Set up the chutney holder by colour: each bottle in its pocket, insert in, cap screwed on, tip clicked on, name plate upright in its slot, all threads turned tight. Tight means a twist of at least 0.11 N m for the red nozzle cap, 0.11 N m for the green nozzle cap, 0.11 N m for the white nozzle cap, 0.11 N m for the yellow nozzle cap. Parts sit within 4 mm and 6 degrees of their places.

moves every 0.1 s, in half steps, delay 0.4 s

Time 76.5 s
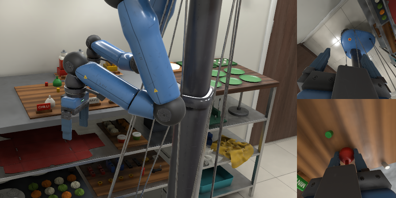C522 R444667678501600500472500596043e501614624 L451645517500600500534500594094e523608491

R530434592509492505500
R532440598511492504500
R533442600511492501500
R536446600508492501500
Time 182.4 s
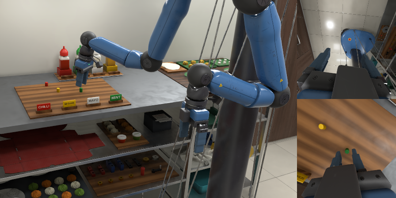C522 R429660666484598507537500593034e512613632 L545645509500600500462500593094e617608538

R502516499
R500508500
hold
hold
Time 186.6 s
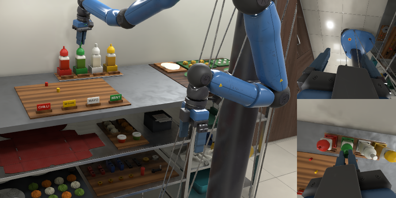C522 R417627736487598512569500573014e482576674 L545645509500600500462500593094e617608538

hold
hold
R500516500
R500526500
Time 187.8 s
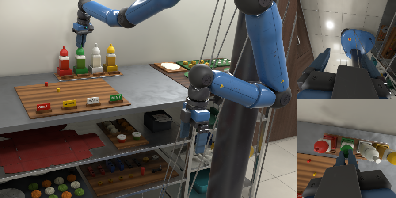C522 R416630736487598513569500573014e482576674 L546645508500600500462500593094e617607538

R502508499
R502500499
R502492499
hold
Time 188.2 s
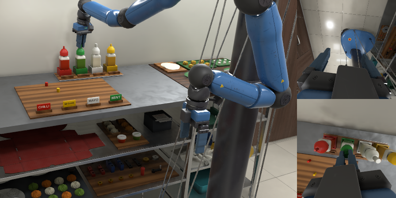C522 R417630736486598513569500573014e482576674 L546645508500600500462500593094e617608538

R502492499
hold
hold
hold
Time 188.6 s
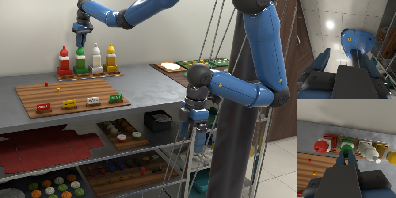C522 R417630736488599512569500573014e482576674 L545645509500600500462500593094e617608538

hold
R500502500
R502504499500500500516
R502502499
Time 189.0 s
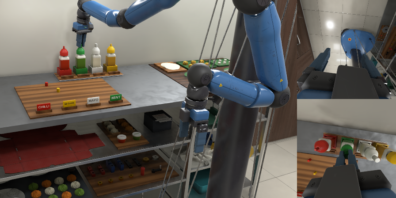C522 R417630736488599512569500573014e482576674 L545645509500600500462500593094e617608538

hold
hold
R500498500
R500482500
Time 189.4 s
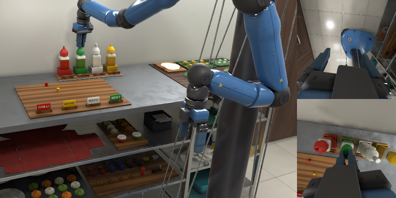C522 R417630736488599512569500573021e482576674 L545645509500600500462500593094e617608538

R497464497
R489448483501496502500
R478442467503494503500
R460458439503490503500
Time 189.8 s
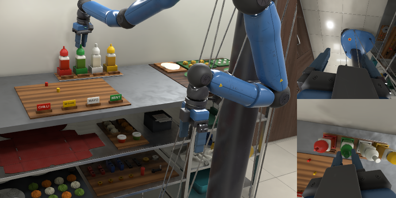C522 R417629736488599512569500573030e482576674 L545645509500600500462500593094e617608538

R448480416503488503500
R442508405504486505500
R442530405505482506504
R446548407505480506500
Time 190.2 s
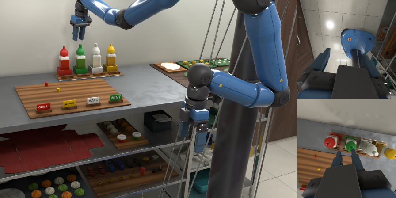C522 R412618728485598513565500576030e480577671 L545645509500600500462500593094e617608538

R450556411504482507500
R454564416504482507500
R455572418504482507500
R458578421504482507500
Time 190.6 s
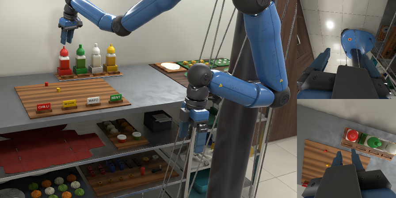C522 R399623707480597514555499584030e478585659 L545645508500600500462500593094e617608538

R463582427502484506500
R470582442502486506500
R479580455502490506500
R490564475501494504500
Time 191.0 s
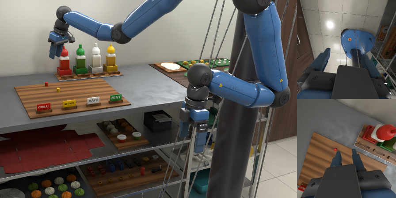C522 R389639689473595513543499590034e478590649 L545645509500600500462500593094e617608538

R495542491500496503500
R499520498
hold
hold
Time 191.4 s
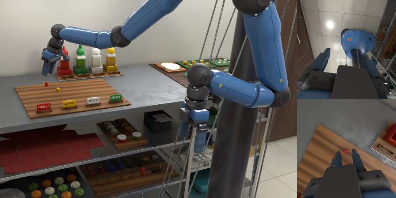C522 R384656679469594513536499593034e477591644 L545645508500600500462500593094e617608538

hold
hold
R500510500
R500520500
R498526501
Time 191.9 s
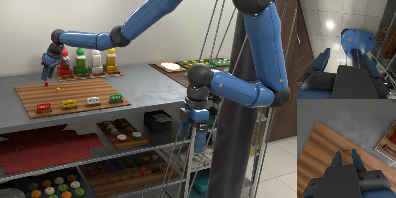C522 R384659679468594512535500594034e477591644 L545645509500600500462500593094e617608538

R500528500
R500522500
R500514500
R500506500
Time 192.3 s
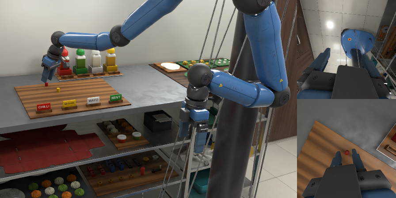C522 R384663679468594512535500594034e476590645 L545645509500600500462500593094e617608538

hold
hold
R500500500500500500466
hold
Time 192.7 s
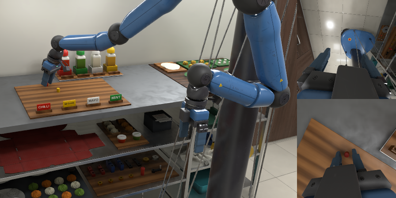C522 R384666679468594512535500594034e475588645 L545645509500600500462500593094e617608538

hold
hold
hold
hold
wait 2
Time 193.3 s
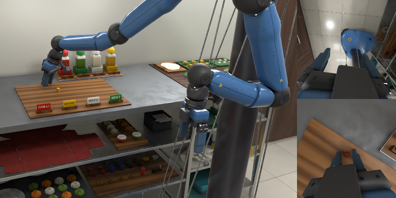C522 R384666679468594512535500594023e475588645 L545645509500600500462500593094e617608538

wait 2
R501478502
R504454505500502500500
R507426518499506498500
R511404532499508498500
R515394547500510500500
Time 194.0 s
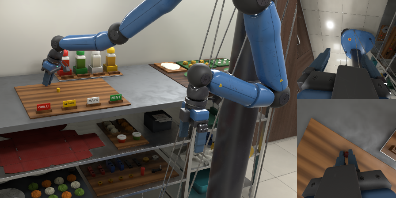C522 R384666679468594512535500594014e476589645 L545645509500600500462500593094e617608538

R517396556500512500500
R518398566500516500500
R519402573500516500500
R519408580500514500500
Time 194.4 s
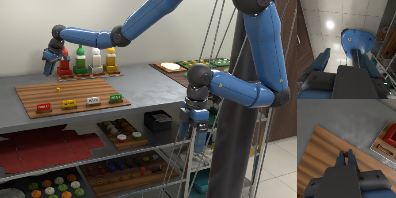C522 R386648684469594513539500592014e478591646 L545645508500600500462500593094e617608538

R522418586502514499500
R524438595502514499500
R525462599500512500500
R522500586500510500500
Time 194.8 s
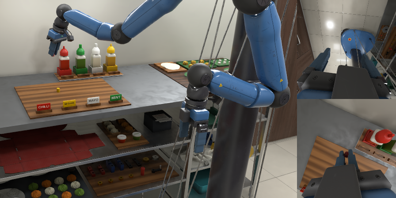C522 R390626699470594517549500587014e477586654 L545645509500600500462500593094e617608538

R515530565500508500500
R506542536
R502540512
R500522500
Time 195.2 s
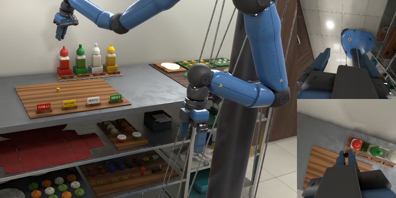C522 R395615719472594519557500582014e476577665 L545645508500600500462500593094e617608538

R500506497
hold
hold
R500504500
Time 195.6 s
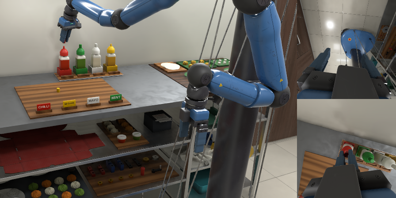C522 R396623726473594520559500581014e476577667 L545645509500600500462500593094e617608538

R502512499
R502514499
R502514499
R502512499
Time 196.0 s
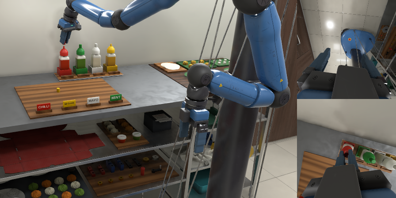C522 R396624726473594520559500581014e476577667 L545645509500600500462500593094e617608538

R500510500
R500506500
hold
hold
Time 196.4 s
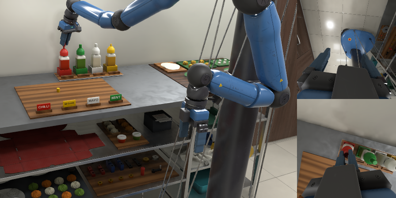C522 R396627726473594520559500581014e477578667 L545645509500600500462500593094e617608538

R500514500
R500524500
R500528500
R502534499
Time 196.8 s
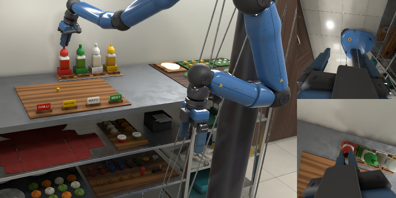C522 R396627726472594520559500581014e477578667 L545645508500600500462500593094e617608538

R500534500
R500532500
R500534500
hold
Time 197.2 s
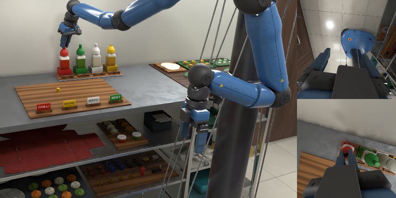C522 R396630726471593521559500581014e477578667 L546645508500600500462500593094e617607538

hold
R502520499
R502508499
R500500500
R502494499
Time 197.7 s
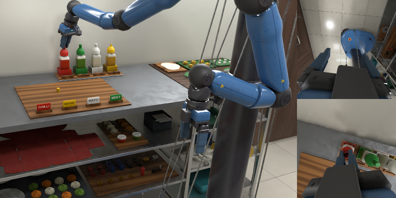C522 R396630726471593522559500581014e477578667 L546645508500600500462500593094e617607538

R502492499
hold
hold
hold
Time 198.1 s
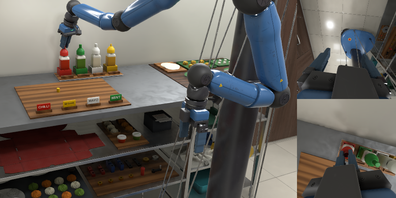C522 R396630726472594520559500581014e477578666 L545645509500600500462500593094e617608538

hold
hold
R500502500
R502504499500500500516
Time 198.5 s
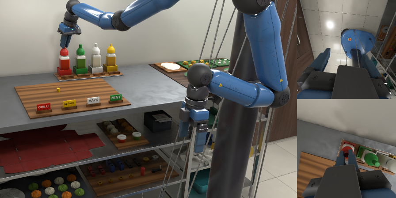C522 R396629726473594520559500581014e477578667 L545645509500600500462500593094e617608538

R502502499
hold
hold
hold
hold
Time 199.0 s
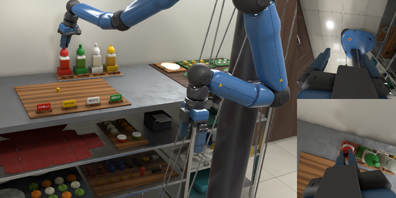C522 R396630726473594520559500581014e477578667 L545645509500600500462500593094e617608538

R500496500
R500482500
R500464497
R502452480500498500500
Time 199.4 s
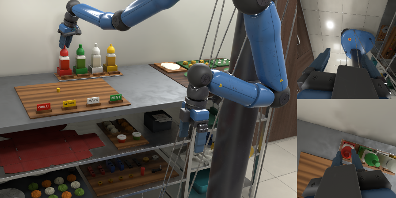C522 R396630726473594520559500581030e477578667 L545645509500600500462500593094e617608538

R505450459499494498500
R508464428497492497500
R512484402498490494500
R513512390496486493500
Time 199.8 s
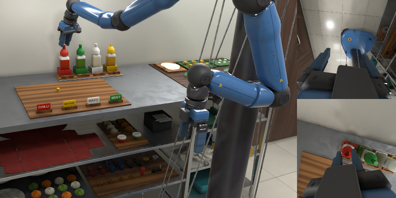C522 R396624725473594520559500581030e477578666 L545645509500600500462500593094e617608538

R513534390495484494504
R513550393494484492500
R512560399495482491500
R512568405496482493500
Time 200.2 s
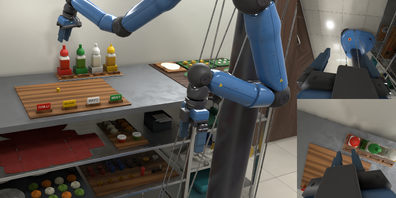C522 R399618708474595517553499585030e479588656 L545645509500600500462500593094e617608538

R509574407496484493500
R506578412496484493500
R505582418496486493500
R504582432498488494500
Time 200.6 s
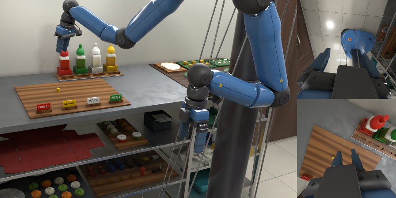C522 R402630685477597511542500591034e485597645 L545645509500600500462500593094e617608538

R502576449497490497500
R501560470497494497500
R501540489
R500520497
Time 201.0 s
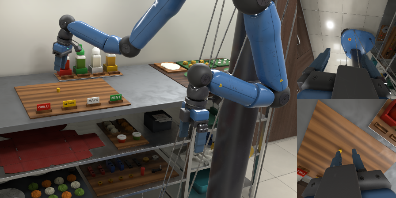C522 R403647666482598507531499595034e489602637 L545645508500600500462500593094e617608538

hold
hold
hold
hold
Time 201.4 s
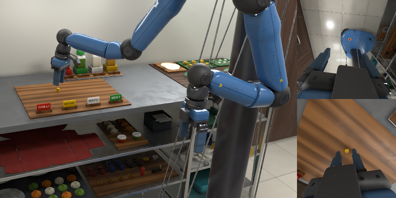C522 R403659661484599505528500596034e490603636 L545645509500600500462500593094e617608538

R498510501
R497520503
R497526503
R498526501
R500522500
